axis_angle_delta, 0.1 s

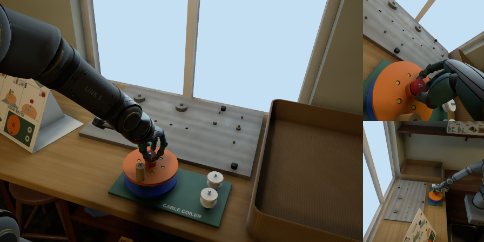R 468 -65 101, 0 1 -100, 97 -25 -1, 12, tips 7 27 103, 23 57 105, 1 48 103. Base. Camera -70 -318 613, 78 26 -56, 34 -94 4

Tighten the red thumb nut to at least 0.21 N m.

position: 0.1 0.2 0.0; rotation: -0.05 0.02 -1.00 8.5; gripper: 0.0; thumb: 1.5 3.5 -2.0; index: -0.7 -2.6 -1.2; middle: 0.3 -1.3 -0.7
base: 0.0 0.0 0.0
